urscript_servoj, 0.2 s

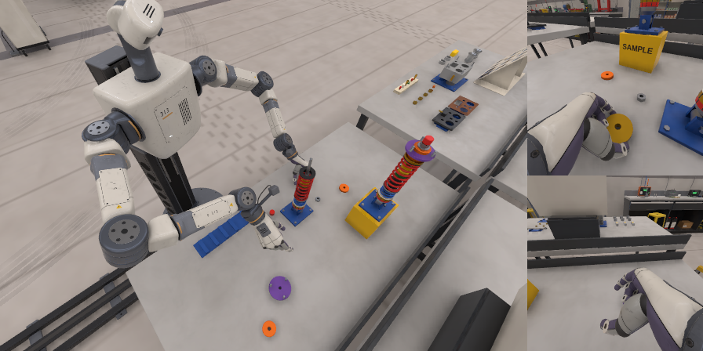R joints 88 37 -107 104 32 -67 142, 645 -122 196, 39 42 -82, 73 -69 0, 41, tips 15 9 124, 15 85 125, 6 44 75, -10 40 66, -22 39 59. L joints 34 56 -69 98 7 -35 118, 571 259 15, 29 -50 -82, -87 -50 0, 36, tips 15 -11 125, 15 -81 126, 6 -44 74, -10 -40 66, -21 -39 59. Torso joints 679. Base. Camera 721 -455 987, -28 54 -80, 87 49 3
servoj([1.5358, 0.6519, -1.8652, 1.8174, 0.5524, -1.1662, 2.4863]) # right
rq_move(146) # right
set_thumb([0.015, 0.009, 0.124]) # right
set_index([0.015, 0.085, 0.125]) # right
set_middle([0.006, 0.044, 0.075]) # right
set_ring([-0.010, 0.040, 0.066]) # right
set_little([-0.022, 0.039, 0.059]) # right
servoj([0.5997, 0.9859, -1.2045, 1.7073, 0.1234, -0.6105, 2.0535]) # left
rq_move(158) # left
set_thumb([0.015, -0.011, 0.125]) # left
set_index([0.015, -0.081, 0.126]) # left
set_middle([0.006, -0.044, 0.074]) # left
set_ring([-0.010, -0.040, 0.066]) # left
set_little([-0.021, -0.039, 0.059]) # left
set_torso([0.679])
set_base([0.000, 0.000, 0.0000])

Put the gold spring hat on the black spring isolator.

servoj([1.4873, 0.7228, -1.9004, 1.7381, 0.4972, -1.0779, 2.5080]) # right
rq_move(145) # right
set_thumb([0.015, 0.009, 0.125]) # right
set_index([0.015, 0.086, 0.125]) # right
set_middle([0.006, 0.044, 0.074]) # right
set_little([-0.021, 0.039, 0.059]) # right
servoj([0.6006, 0.9868, -1.2047, 1.7087, 0.1248, -0.6113, 2.0528]) # left
rq_move(200) # left
set_thumb([0.015, -0.018, 0.124]) # left
set_index([0.015, -0.075, 0.126]) # left
set_middle([0.006, -0.044, 0.071]) # left
set_ring([-0.010, -0.040, 0.063]) # left
set_little([-0.021, -0.039, 0.057]) # left
set_base([0.000, 0.000, -0.0002])
